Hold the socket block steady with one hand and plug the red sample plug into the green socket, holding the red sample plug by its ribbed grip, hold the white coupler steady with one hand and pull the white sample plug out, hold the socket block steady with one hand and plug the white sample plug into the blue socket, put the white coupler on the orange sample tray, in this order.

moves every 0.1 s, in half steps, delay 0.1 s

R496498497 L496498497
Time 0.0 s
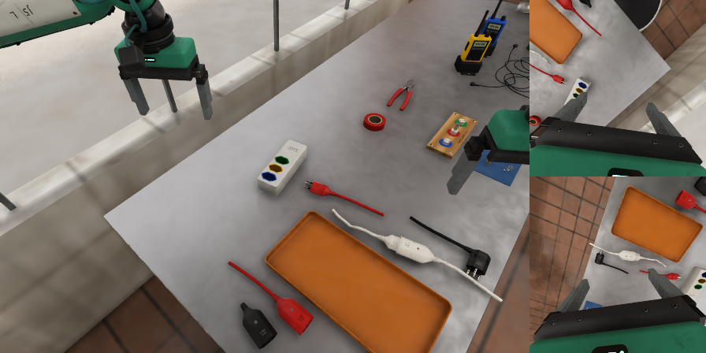C549 R575595319500600499401500517110e581531227 L451587365499600500401500517110e361545348

R498498498
R503500495
R508502491502500500500
R515506487504500503500 L498498498
R522510484e507520483
R526514481504498503500e508524481
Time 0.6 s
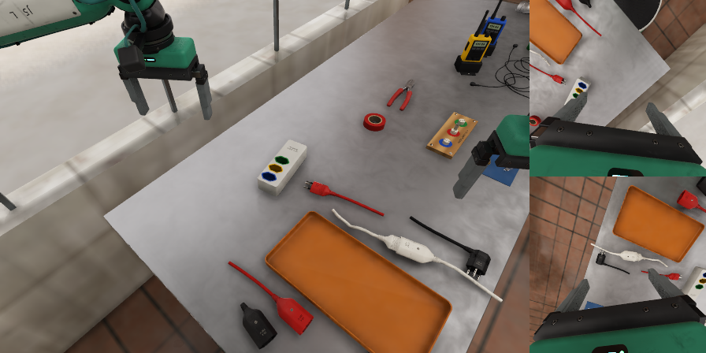C549 R578596318498600501401498517110e583534225 L451587364499600500401499517110e361545348

R529520479505498505500e511534478
R531528478505496507500e513546474
R529536477505494507500e513554476
R526544481505492507500
R519552485506490509500
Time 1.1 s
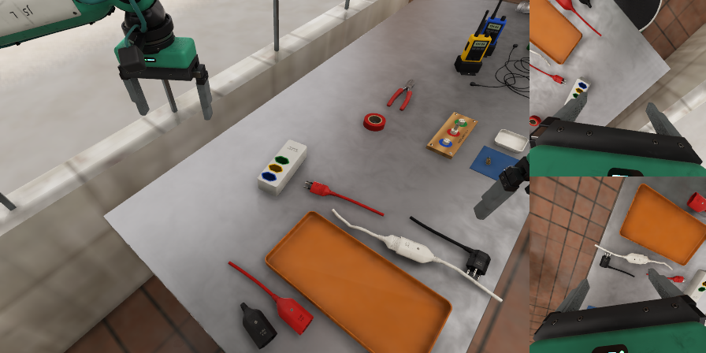C549 R586604313493600505401492513110e586545218 L451587364499600500401499517110e361545348

R510558492506488509500e513580488
R500564500506484509500e512588502
R490568510506480509500e512594513
R477570522508478510500e508600522
R462568535508474510500e504602533
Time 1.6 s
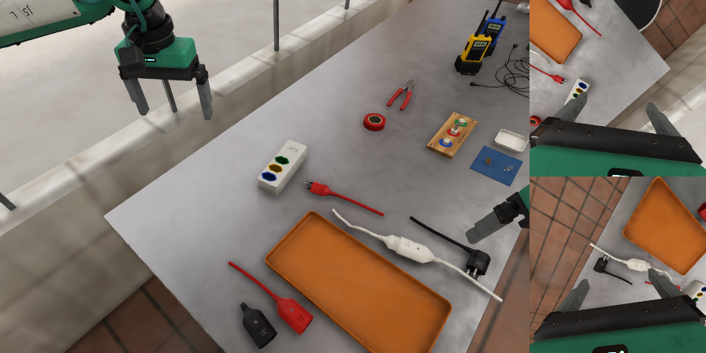C549 R587621314482598509402482497110e588564216 L451587364499600500401499517110e361545348

R450564547509470508500e500598553
R439556559509466506500e495592564
R429550567509464506500e491580576
R422540574509462504500e487566585
R417528577510460500500e484554593
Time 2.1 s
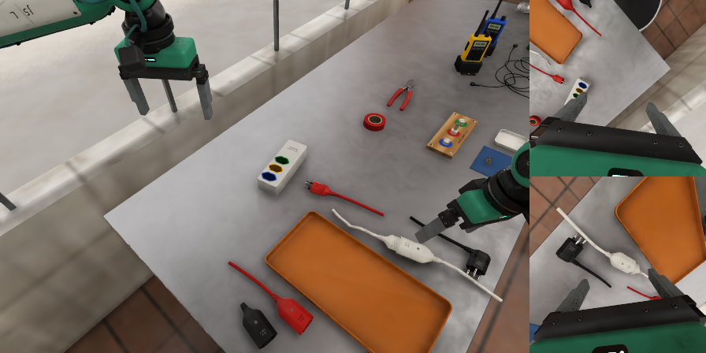C549 R572637329472596509408477467110e588587229 L451587364499600500401499517110e361545348

R413518578511460496500e480544592
R413508577511460494500e477532593
R414500575511460494500e475520593
R417492569510462492500e474512591
R420486564510464490500e473502586
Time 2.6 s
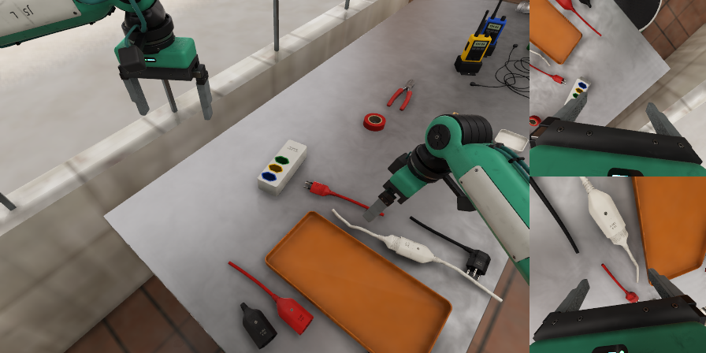C549 R550641350473596507426484434110e583597252 L451587364499600500401499517110e361545348

R427484557508468489500e475494576
R435480550508470489500e474492570
R443480542508474489500e475490562
R451480533508478491500e477490553
R462484525505482493500e482488541
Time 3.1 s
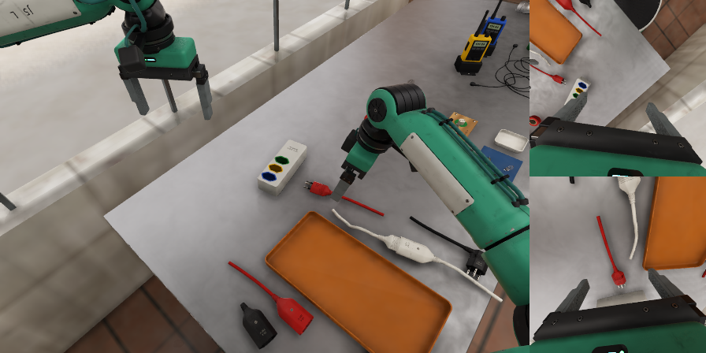C549 R533637364480598508446496416110e577596271 L451587364499600500401499517110e361545348

R472486519504488493500e485488534
R479490512503492495500
R489494506
hold
R498496498
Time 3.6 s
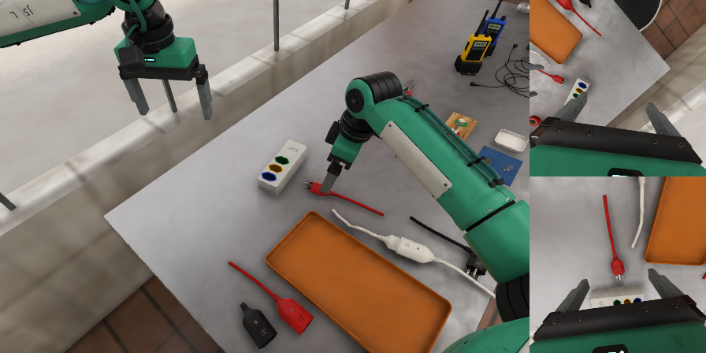C549 R528634368483598508454500411110e574593278 L451587364499600500401499517110e361545348

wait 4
R496496497
hold
R496496497
hold
hold
R489524504500498500460 L475510503502484502490
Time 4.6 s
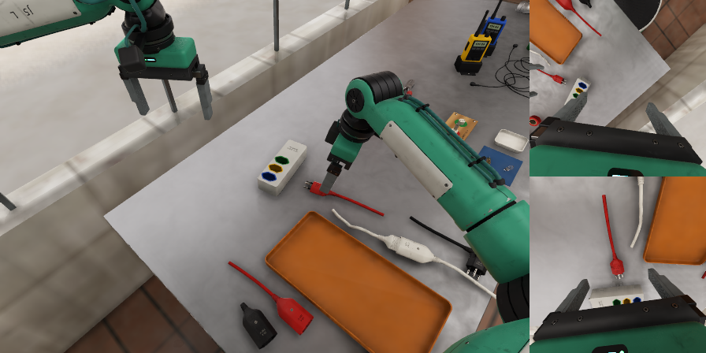C549 R528634368483598509454500411110e574593278 L451587364499600500401499517110e361545348

R482552511500498500460 L452520507505470507479
R479560512500498500460 L439526508504464509500
R484550509500498500470 L442524507504462509490
R489546506 L442524505504462509500
R491546504 L442522505504462511489
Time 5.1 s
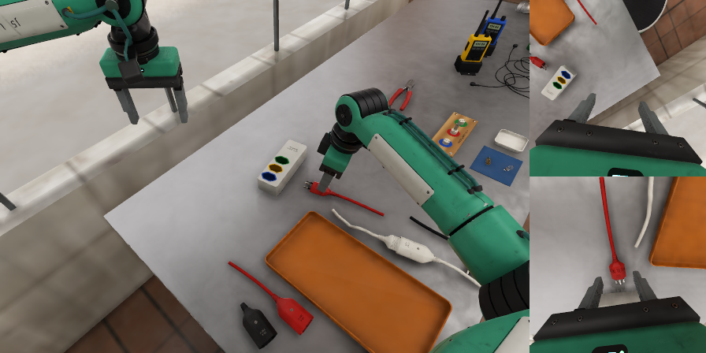C549 R524645370483598508455499411054e571598280 L441592366494600502400494492079e354546347

R493540503502500500500 L442524505504464511500
R496534499 L442524505504464509490
R498524498 L442524505504462509500
R498516498 L446522506504464509500
R498508500 L465514503503478505500
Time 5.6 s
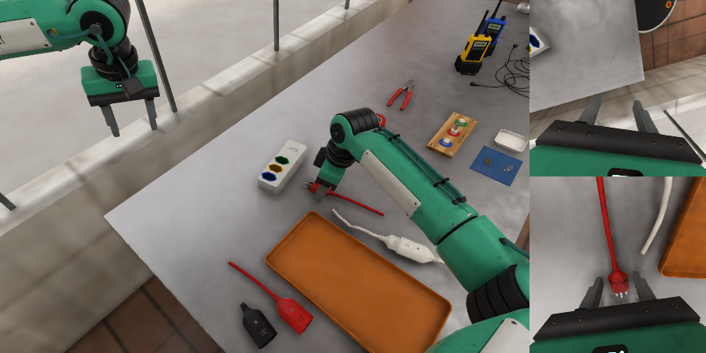C549 R523655371482598508455500410054e570602280 L426598368484599502410486459058e344547346

hold
hold
R498502498500500500460
R498502498500500500460
R498502498500500500460
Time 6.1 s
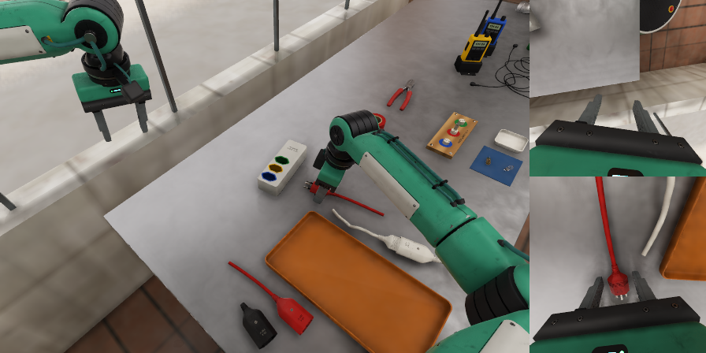C549 R523656371483598509455500411051e569603280 L422600368482598502415485450058e342548345

R498502500500500500465
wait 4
L496498497
hold
hold
hold
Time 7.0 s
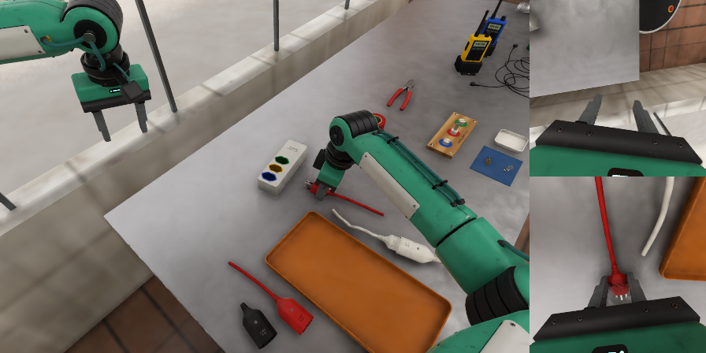C549 R523656371483598509455500411034e569603280 L421600368482598502414485450058e342548345

R494476499500490500500 L485512501501484504500
R488448498500478500500 L473524503502470509500e496500499
R469426494500470500500 L469524502504464509500
R451420488500464500500 L476514499504464509500
R440424486500462498500e487472532 L482510496504462509500
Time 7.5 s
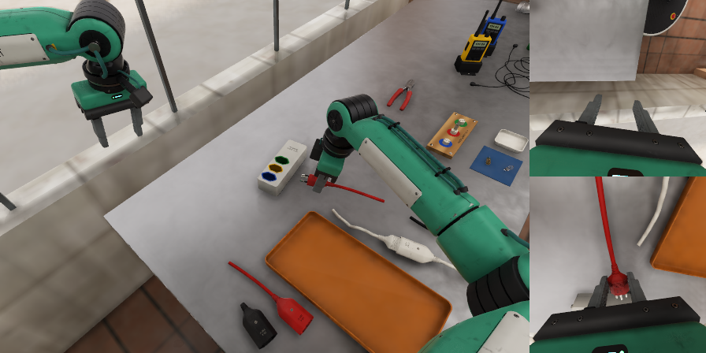C549 R519646370481598506471500404034e569600282 L417604369476597499427482434058e341548345

R440432486500462498500e485472536 L486508499504462509500e512486500
R442444486500462500500 L488508500504464509500e515472497
R444450487500462500500 L488506498504464509500e515480499
R445456487500462500500 L489506496504464509500e508492500
R444460487500462500500 L486506497504464509500
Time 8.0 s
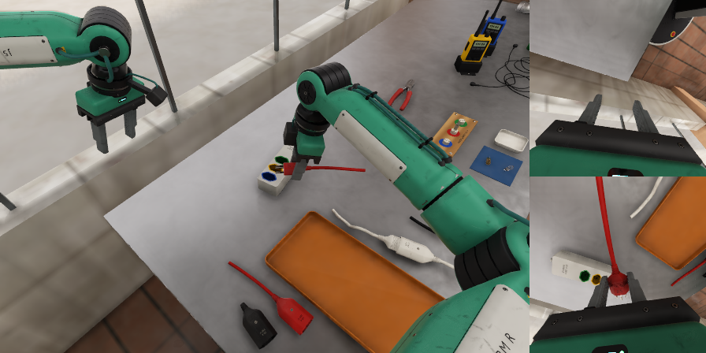C549 R505630367482598500505501400034e566593289 L414607369469595494455479413058e343544345

R442468486500462500500 L488506498504464509500
R438474486500462500500 L488506498504464509500
R436486485500462500500 L488508498506464509500
R435492487500462500500 L488508498506464509500e512490500
R431504486500462500500 L488508498504462509500e515478497
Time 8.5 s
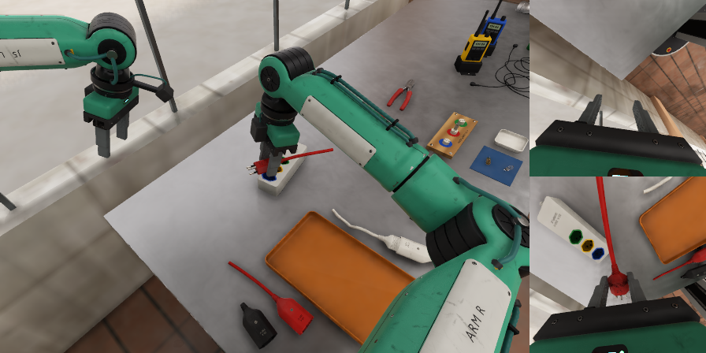C549 R489624364483598493539500408034e559591298 L411609369464592487488481403058e344544345

R430516484502462498500 L490508498504462509500e515486499
R428532484502464498500 L490512498504464509500e510500502
R425542485500464500500 L491516496504464509500e507506504
R424556485500462500500 L491526496504464509500
R424566485500464500500 L493532496505466507500
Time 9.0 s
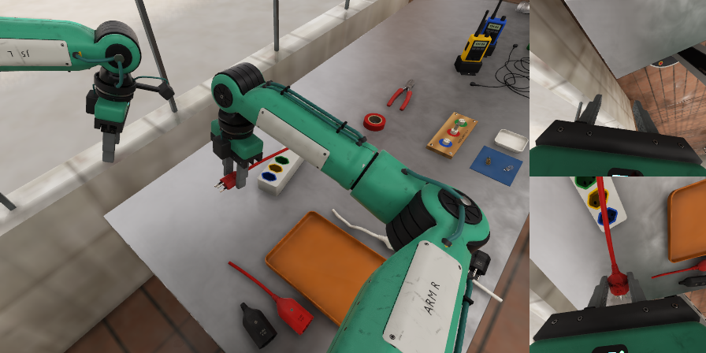C549 R470632360487598488568500426034e549594306 L409613369463590477523485404058e346541344

R431576486500478500500 L495522497503478505500
R443580489
R463572491502500500500
R479556494
R493542496 L500498498
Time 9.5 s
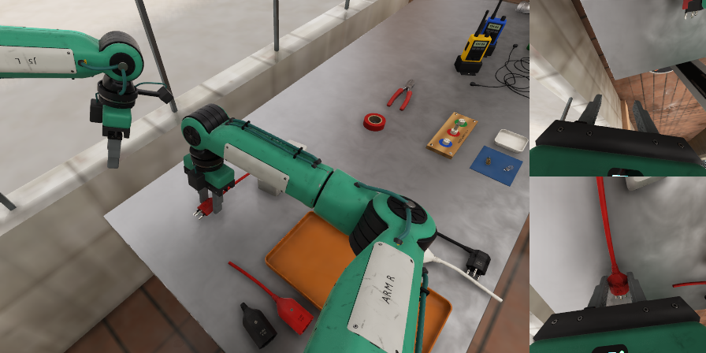C549 R456651358489598487577500436034e537604310 L408617369463589474535488407058e347543345

R496530497
R498514498
R500504498
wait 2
R500502498
R500502498500500500517
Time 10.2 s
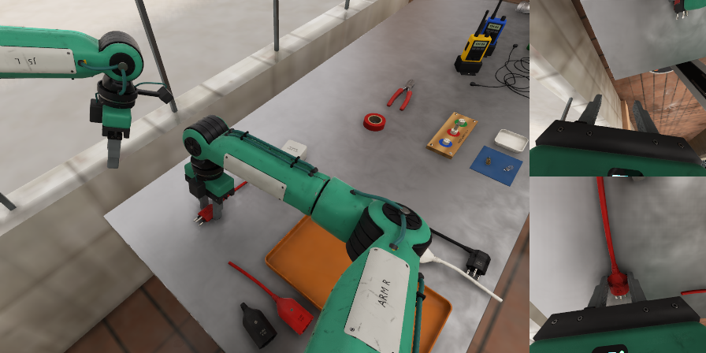C549 R455656358488598487577500436034e536607309 L408617369463589474535488407058e347543345

hold
hold
hold
R503498496
R503476496
R506448501e506468511
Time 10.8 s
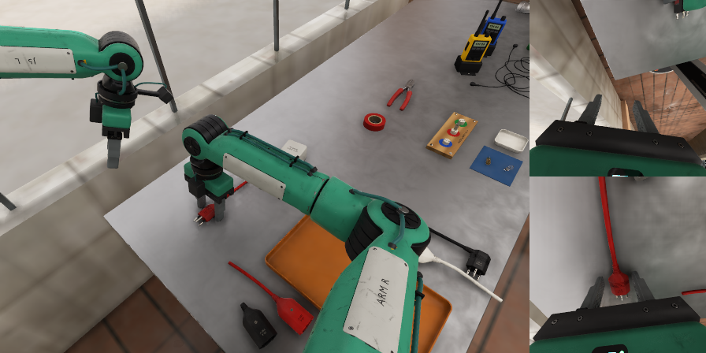C549 R455656358488598487577500436051e536607309 L408617369463589474535488407058e347543345

R520426514500498500500e510458512
R537424528498496502503
R558444546497494504500
R574468560498494502507
R579484565498496502500
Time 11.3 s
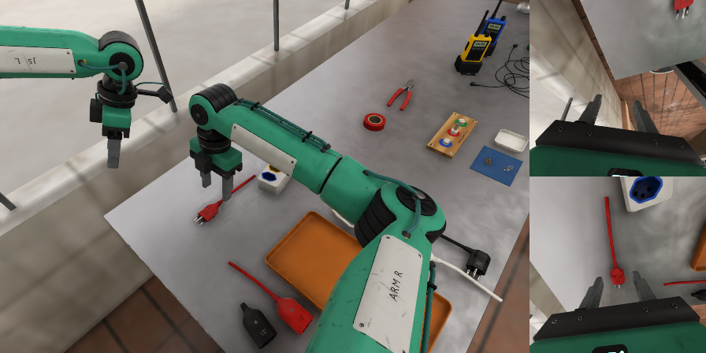C549 R463641364488598485579501438054e539599311 L408617369463589474535488407058e347543345

R577490562498496502508 L507502497
R574492560498496502500 L535516491502490502500
R574492560498496502509 L569532483503482505500
R575494562498496502500 L587542481503478505500
R577496562500494502500 L589544481503478505500
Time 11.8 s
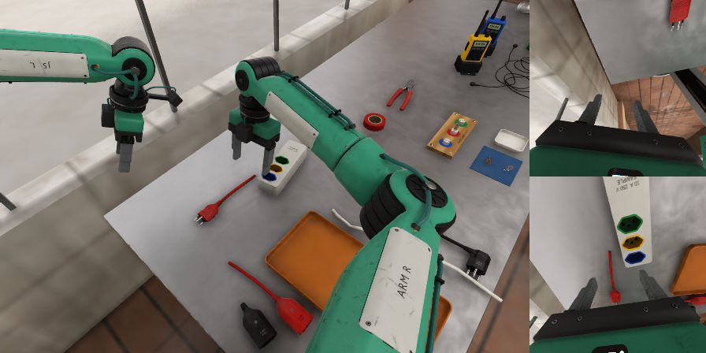C549 R482638381487597482581500441078e540594312 L415620367463589473541489410058e353545347

R577494564500494502500 L585540482503476505500e588528509
R577498562498496500500 L581538482503476505500
R567514554498496500500 L579538481503476505500
R551526541500496500500 L579542481503478505500
R528520522 L583544482503478505500
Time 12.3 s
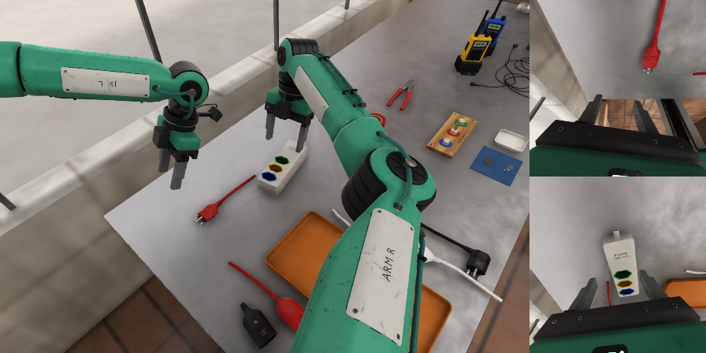C549 R503639398486597478584500445078e532588318 L437632363465588467560494420058e375553349

R509506506 L583546482503478505500
L569552483503476505500
R496498497500500500500 L549554487503478505500
L524536493504486503500
hold
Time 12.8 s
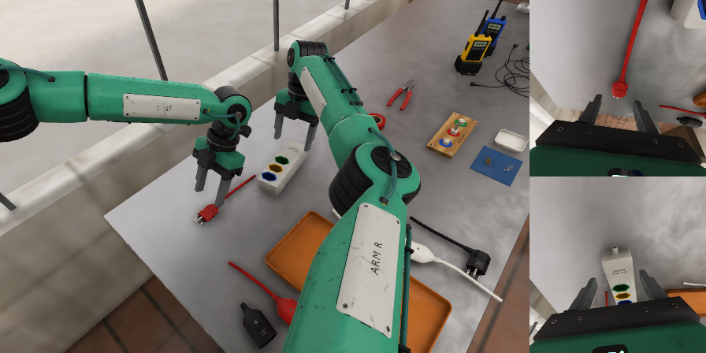C549 R507642401486597478584500446078e528587320 L457645359467586462575499434058e393565347

hold
hold
hold
hold
R500520492500498498497 L491516496500502500497
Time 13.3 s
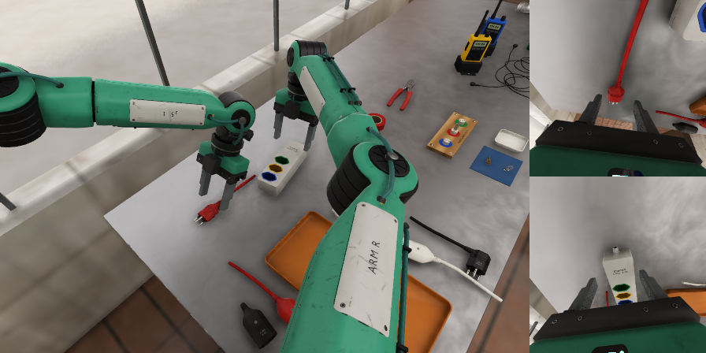C549 R507642401486596478584500446078e528587320 L458647359468587462577500436058e394566347

R501540486500498498495 L485532493500504500493
R500544488e494516501 L485536493498504500500
R500532492500498498500 L493526496500504500500
R499520496 L494520499
R499514496 L496514497
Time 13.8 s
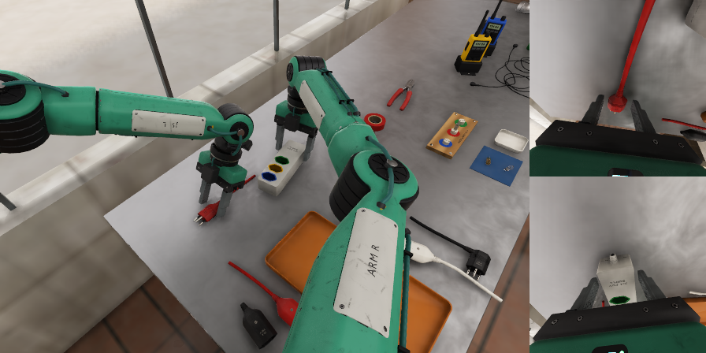C549 R507651399487597478585499447073e529590319 L456654358467587463575500434051e394569347

L498506500
R496500497 L498502498
hold
R498498498500500500460 L498500498500500500460
R498498498500500500460 L498500498500500500460
R499496496500500500460 L498500498500500500460
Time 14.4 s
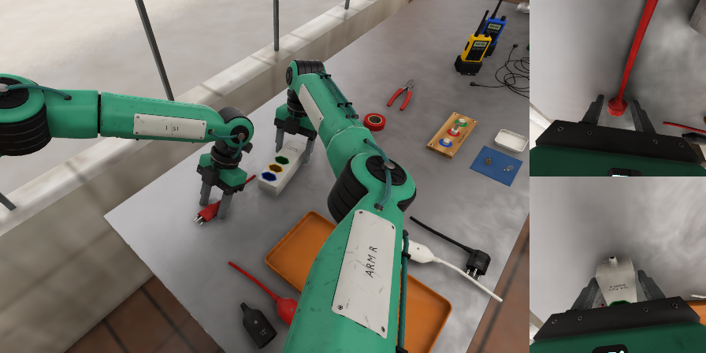C549 R507652399487597478585499447072e529591319 L455655358467587463575500434050e394570347

R497496495500500500490 L496500497500500500490
R496496497500500500490 L496500497500500500490
R498496498500500500490 L496500497500500500490
hold
hold
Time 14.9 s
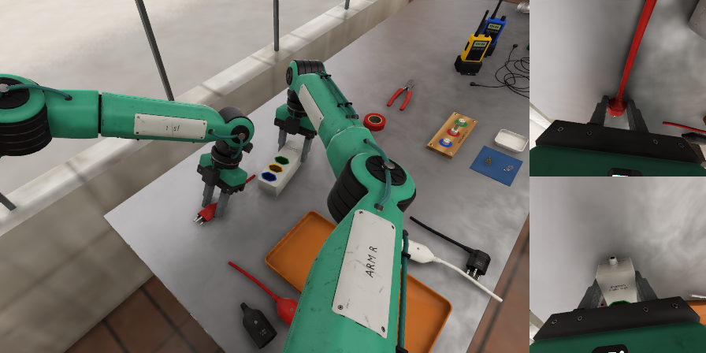C549 R507652399487597478585499448057e529592319 L456655358467587463575500434034e394570347

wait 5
R497496495
hold
hold
hold
L498474500507500493500
L502448502517498487500
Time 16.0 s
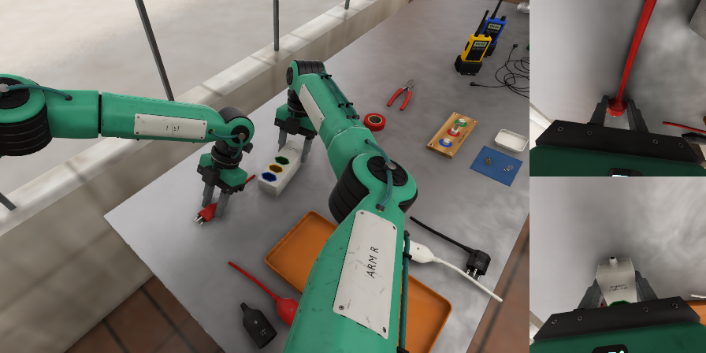C549 R507652399487597478585499447057e529592319 L456655358467587463575500434034e394570347

L510430510524498482500
L519430516529498479500
L530440522531496476500
L536454525529496475500e484456497
L537470528529496477500e493464495
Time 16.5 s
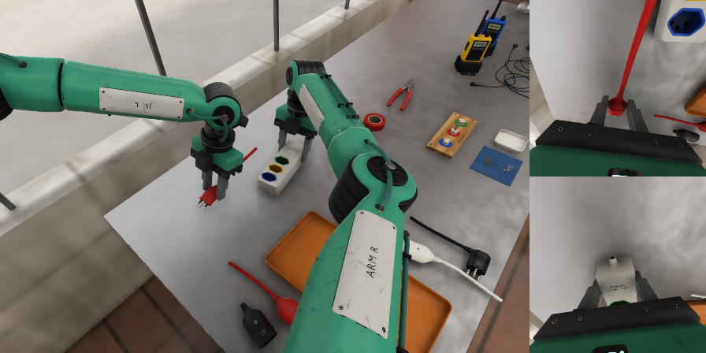C549 R507652399487597478585499448057e529592319 L460641362482597482576502435034e385555348

L537478530531496476500
L537484530531498476500
L537488530531498476500
L535488527531496476500
L533488527531496476500
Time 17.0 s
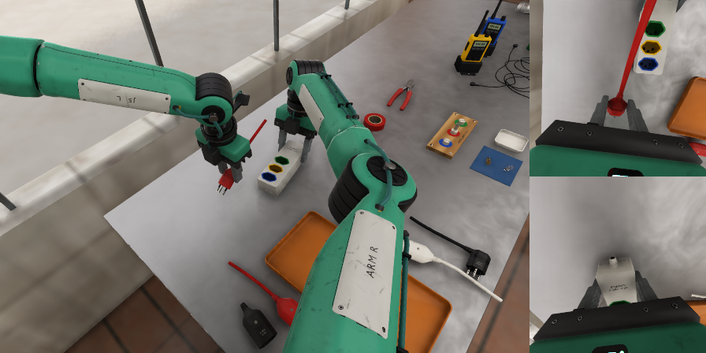C549 R507652399487597478585499448057e529592319 L470635370503600509579503438034e383547347

L533486527531496476500
L536486525531498478500
L538486526531498478500
L537486528533496476500
L539482530533496476500
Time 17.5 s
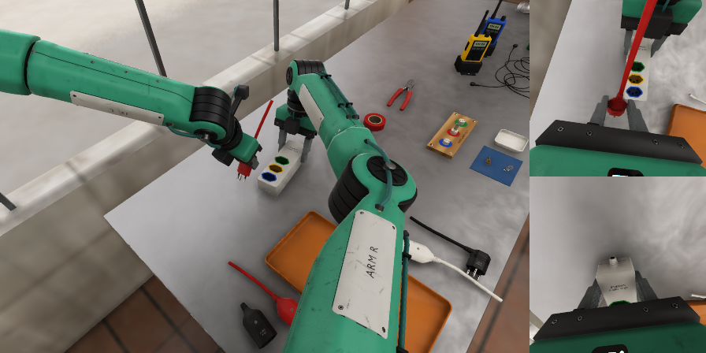C549 R507652399487597478585499448057e529592319 L480633378523590537581503442034e385542345

L542480533531498476500
L548482536531498476500
L552486537531496476500
L548492534531496476500
L539502528531498478500
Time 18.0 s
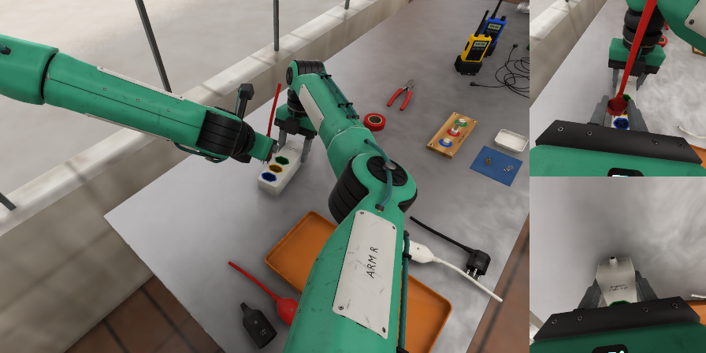C549 R507652399487597478585499448057e529592319 L493629387539569561583501445034e390545345

L523512519526498481500
L508516510519498485500
L500512502e505528503
hold
L498496498502500500500
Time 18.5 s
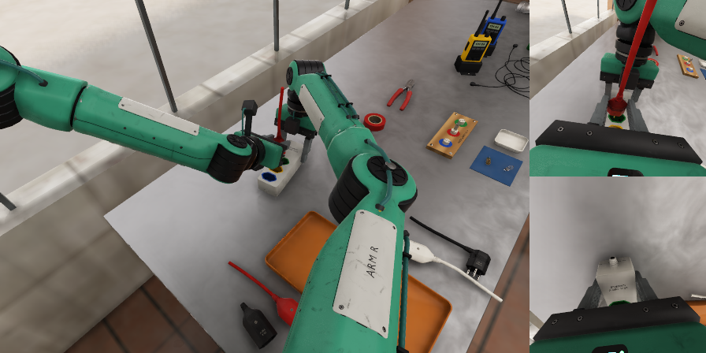C549 R507652399487597478585499448057e529592319 L499632392546550573584500446034e393557346

hold
hold
R496496497
L496498497
L495498497
hold
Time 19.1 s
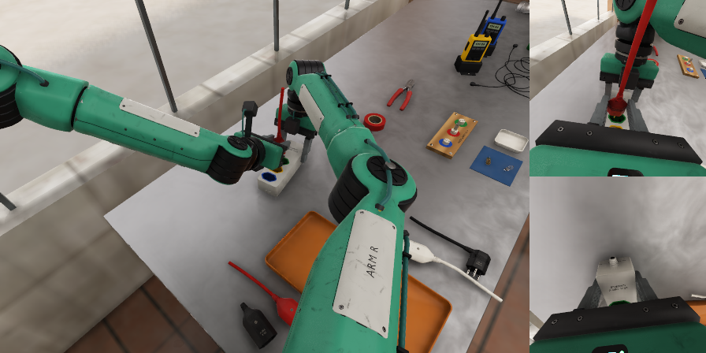C549 R507652399487597478585499448057e529591319 L499632392546550573584500446034e393557346

L496498497
hold
hold
L505502495500502498500
L510508492501504496500
L507518493
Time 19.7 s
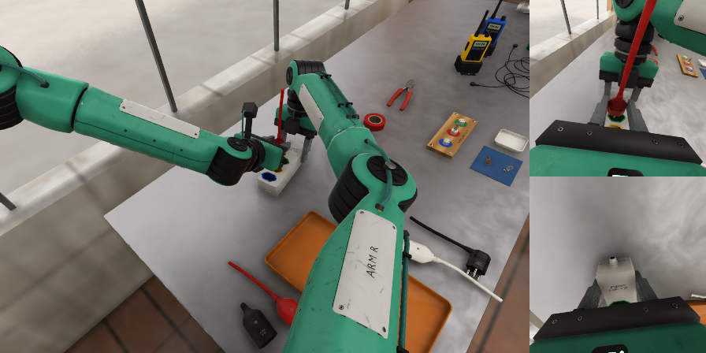C549 R507652399487597478585499448057e529591319 L499633391547550573584500446034e393557346

L503524496
L498524498
L496520497
L496516497e506514499
L498512498e509508498
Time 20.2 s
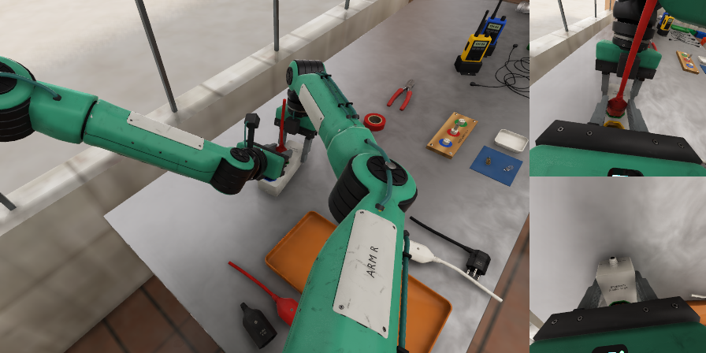C549 R507652399487597478585499448057e529591319 L500639391548549572583499445034e394563347

L498506498e506510499
Le502510500
hold
hold
L496506497
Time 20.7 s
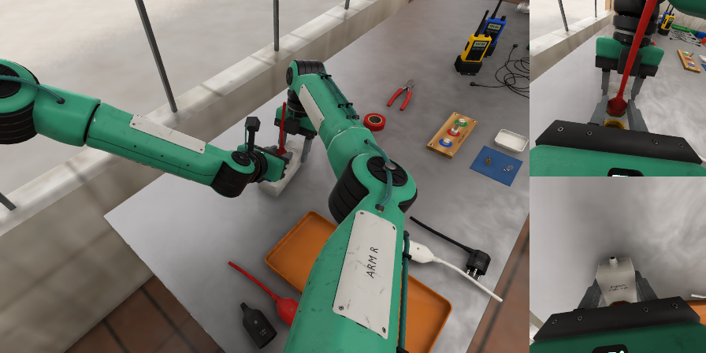C549 R507652399487597478585499448057e529592319 L500640391548549573584499445034e395564347

L496514497
L496520497500500500500
L496524497
L496524497
L496528497e509516498
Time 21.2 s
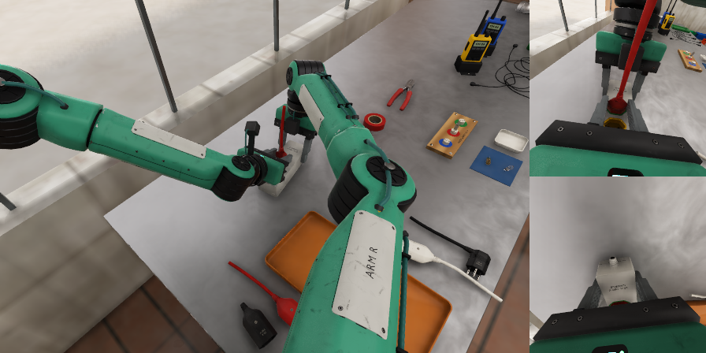C549 R507652399487597478585499448057e529592319 L500642391548548573584499445034e395567347

hold
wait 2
L496512497
L496506497
L496500497
L496494497
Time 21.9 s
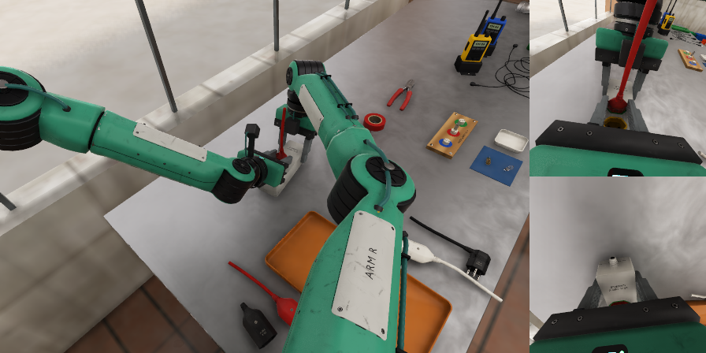C549 R507652399487597478585499448057e529592319 L500643391549547573584499445034e395567347

hold
L497494495
hold
L497496495
hold
L497500495
R500498498500500498516 L497502495500500500517
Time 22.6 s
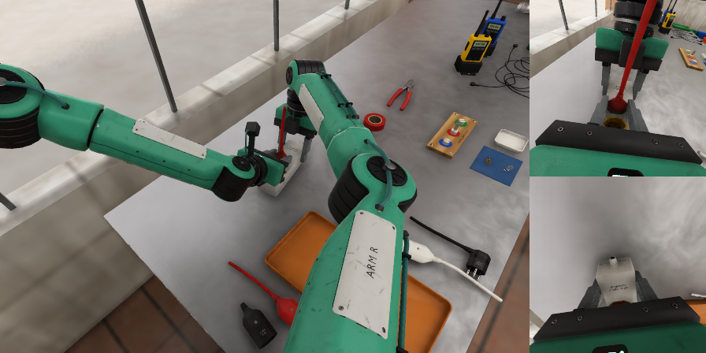C549 R507652399487597478585499448057e529592319 L500643391548549573584499445034e395566347

hold
R498496498
hold
R497494495 L495496497
R498472498500502500500 L484486480496498499500
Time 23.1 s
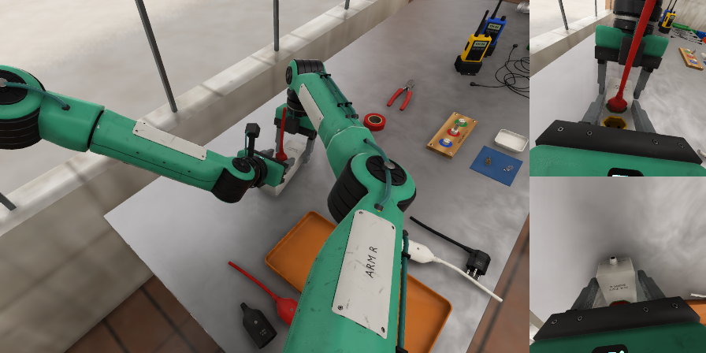C549 R507652399488597478585499447073e529592319 L500644390548549573584499445051e395567347

R503446496502506502500 L471472462493494496500e476476506
R516430481501518504500 L452456456485488493500e458460508
R533432458499530504500 L436448461477482491500e447452508
R547454438497536505500 L428454473471478492500
R555476427496538507500 L428464484469476492500
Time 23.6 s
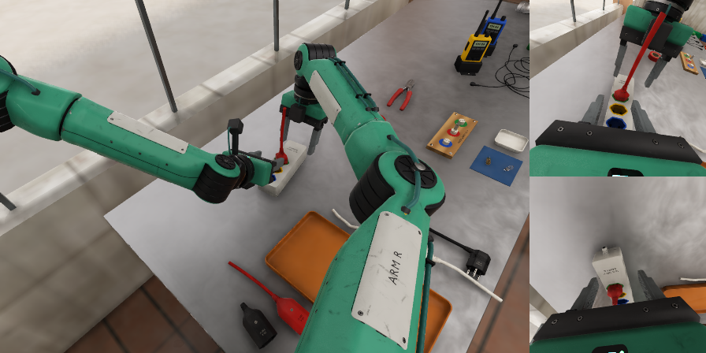C549 R511640396483596480578501438073e539588314 L491636382545554571587490452051e387559348

R556494423496538507500 L433474491469476490500
R553498427499538506497 L438478494471476490503e442484503
R551500431499536506500e573512423 L440480494471478490500e447482500
R548502432496536507500 L444482493471478490500e447486500
R545502436496538507500 L446484493469476490500e453492499
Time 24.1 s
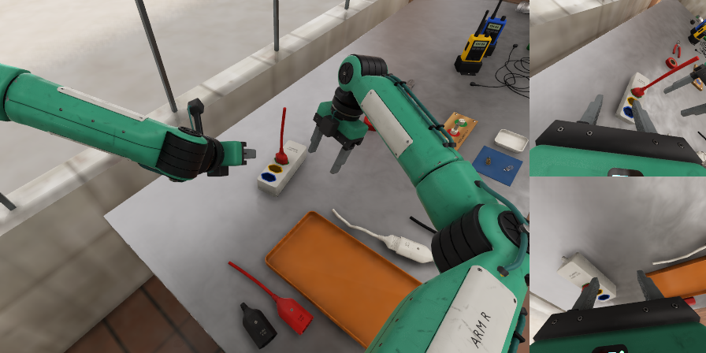C549 R525637377472595487553504415070e563593294 L474629380536569563593473476054e370552349

R545502440498538508496 L450484494469476490500
R544500442499536506500 L450484494471478490500
R544500442497536505500 L451484492471478490503
R542500441497538505500 L449482492471478490500
R544500442499538506497 L446482493471478490500
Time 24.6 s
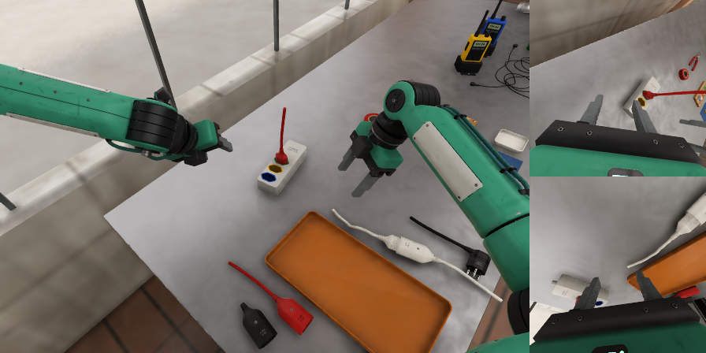C549 R537638362463593496521504402066e577594272 L461625378531581550592462505057e356551349

R547500440498536508500 L442480493471478492500e449494490
R549500438498536508500 L438478492469476492500
R550502434499536506500 L433476491469476490500
R553502431499536506500 L424478491471478490500
R555506427499536506500 L424492491471478490500
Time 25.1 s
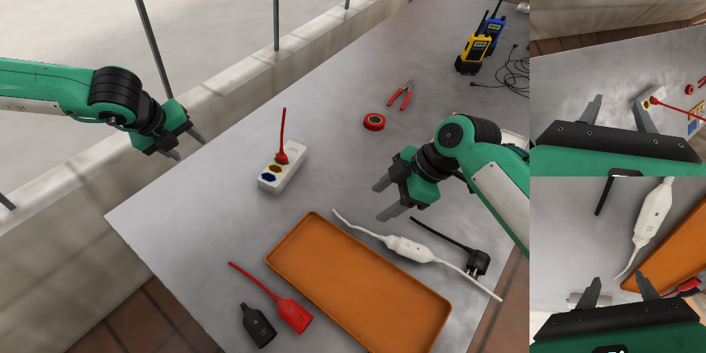C549 R550639346459591509487503401063e586590248 L446620376529590533585460534057e340550345

R560510426499538506500 L434506491473480491500e442516482
R552522433497536505500 L460510494483486495500
R543530447499534506500
R524522470499522504500 L498502500
hold
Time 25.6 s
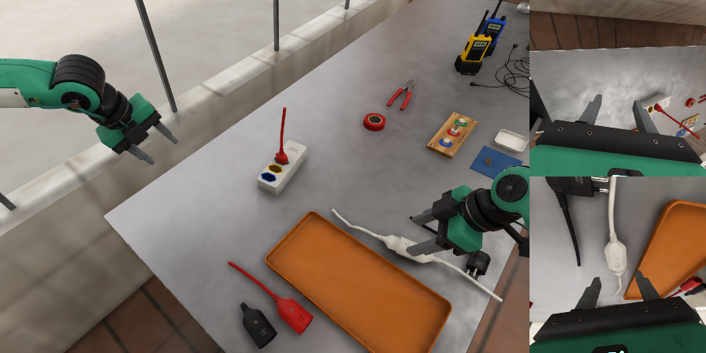C549 R564644329459589521455501411063e589578225 L433620375531593521576463553057e328552342

hold
hold
hold
R498498498
R500500498
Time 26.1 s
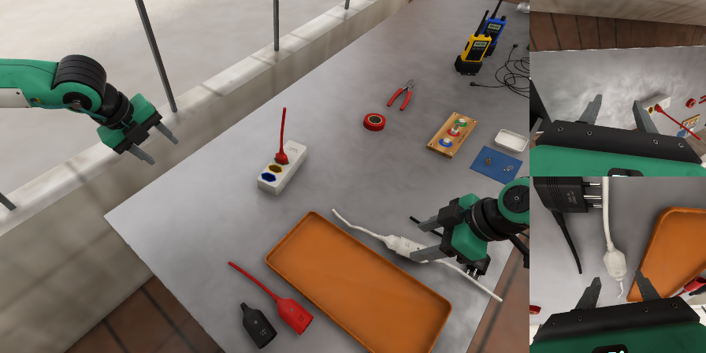C549 R565645328459588522452500412063e589577223 L434620375531593521576463553057e328552342

hold
L498498500
hold
L498498498
hold
R494510501500500500496 L498498498
R487528505
